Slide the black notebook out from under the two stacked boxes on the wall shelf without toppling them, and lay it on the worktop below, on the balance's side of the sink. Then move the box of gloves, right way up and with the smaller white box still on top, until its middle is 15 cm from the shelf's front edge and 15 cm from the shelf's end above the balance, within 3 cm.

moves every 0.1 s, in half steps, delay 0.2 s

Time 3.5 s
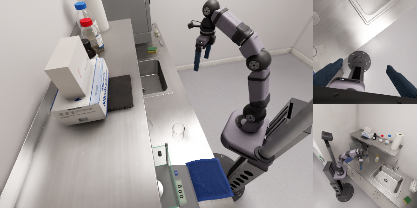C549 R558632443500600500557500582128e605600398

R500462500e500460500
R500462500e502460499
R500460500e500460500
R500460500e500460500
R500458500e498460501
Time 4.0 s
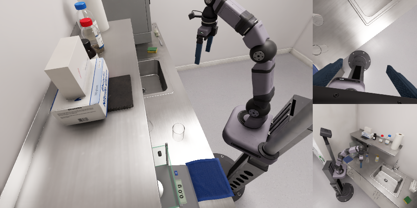C549 R558621443500600500557500582128e605589398

R500460500e500460500
R500462500e502460499
R500460500e500460500
R500460500e500460500
R498464501e502460499
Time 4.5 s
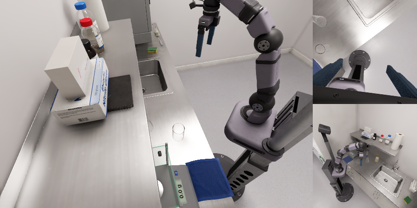C549 R558611443500600500557500582128e605578398

R500462500e502458499
R500458500e500460500
R500458500e500460500
R500462500e500460500
R500460500e500460500
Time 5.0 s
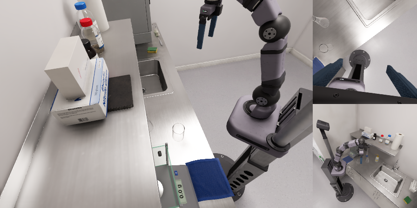C549 R558600443500600500557500582128e605567398

R500460500e500460500
R500460500e500458500
R500460500e500458500
R500460500e500458500
R500464500e502458499
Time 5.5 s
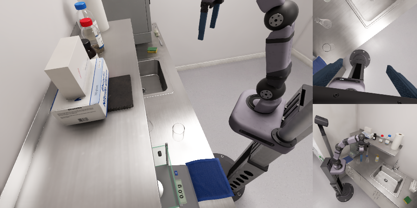C549 R558588443500600500557500582128e605555398

R500470500e504458495
R500478500e506464495
R500486500e503480496
hold
hold
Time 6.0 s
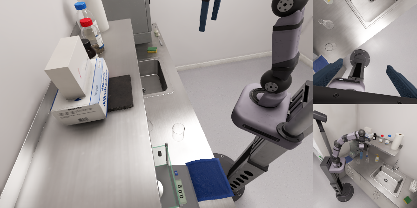C549 R558579443500600500557500582128e606544398

hold
hold
R487498484498504505495
R469498466497506511484
R449496441495512516500
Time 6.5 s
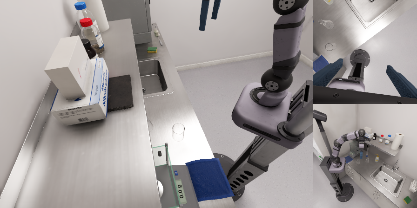C549 R558578443500600500557500582128e606544397

R430496421491516522489
R421494412491518527500
R420494410490518528488
R421492412488518529500
R421492412488518529489
